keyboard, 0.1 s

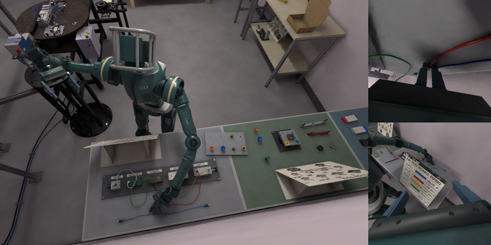R -582 738 581, 57 57 -59, -51 -32 -80, 110. L -163 1224 64, -60 70 -39, 54 0 -84, 12. Base. Camera 2099, 2 88 48, 100 -3 0

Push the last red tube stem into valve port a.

L> r12 x12
